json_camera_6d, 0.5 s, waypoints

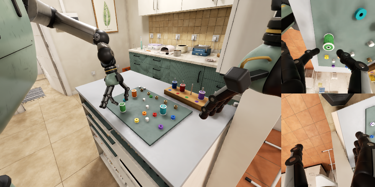R 191 67 222, 5 87 49, -44 -42 79, 126, tips 0 -75 145, 23 74 147, 0 74 147, -23 74 147. L -101 34 654, 28 93 22, 75 -36 55, 42, tips 0 30 145, 23 -101 131, 0 -29 146, -23 -103 129. Base. Camera 422, -5 -87 -49
{"right": {"position": [0.191, 0.067, 0.222], "rotation": [-0.896, 0.255, -0.363, -0.441, -0.419, 0.794], "gripper": 0.126, "thumb": [0.000, -0.075, 0.145], "index": [0.023, 0.074, 0.147], "middle": [0.000, 0.074, 0.147], "ring": [-0.023, 0.074, 0.147]}, "left": {"position": [-0.101, 0.034, 0.654], "rotation": [-0.598, -0.014, 0.801, 0.751, -0.358, 0.555], "gripper": 0.042, "thumb": [0.000, 0.030, 0.145], "index": [0.023, -0.101, 0.131], "middle": [0.000, -0.029, 0.146], "ring": [-0.023, -0.103, 0.129]}, "base": [0.000, 0.000, 0.000]}

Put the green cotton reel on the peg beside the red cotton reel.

{"right": {"position": [0.192, 0.067, 0.223], "rotation": [-0.896, 0.255, -0.363, -0.441, -0.420, 0.793], "gripper": 0.126, "thumb": [0.000, -0.075, 0.145], "index": [0.023, 0.074, 0.147], "middle": [0.000, 0.074, 0.147], "ring": [-0.023, 0.074, 0.147]}, "left": {"position": [-0.102, 0.036, 0.656], "rotation": [-0.600, -0.013, 0.800, 0.750, -0.357, 0.556], "gripper": 0.042, "thumb": [0.000, 0.030, 0.145], "index": [0.023, -0.103, 0.129], "middle": [0.000, -0.029, 0.146], "ring": [-0.023, -0.102, 0.129]}, "base": [0.000, 0.000, 0.000]}
